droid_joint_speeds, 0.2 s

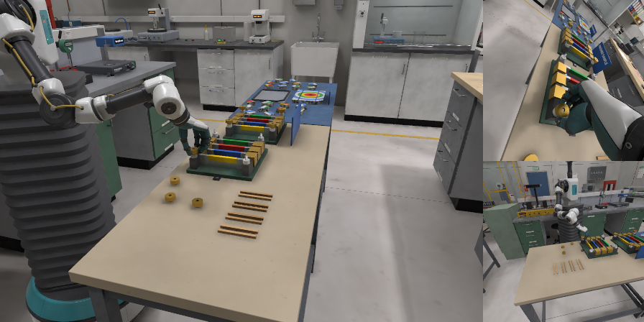R joints 23 29 83 54 -80 -46, 518 -352 932, 0 -1 -100, 73 69 0, 23, tips 14 30 124, 21 69 125, 3 67 125, -12 63 121, -28 65 110. Torso joints 459. Base. Camera 447 -1401 1381, 20 88 -43, 97 -23 -1

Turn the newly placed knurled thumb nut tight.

[-0.42, -0.22, 0.57, -1.16, 0.47, 1.82, 0.91, 0.000, 0.000, 0.000, 0.000, 0.000, 0.000, 0.000, 0.000, 0.000, 0.000, 0.000, 0.000, 0.000, 0.000, 0.000, 0.000, 0.000, 0.000, 0.00]
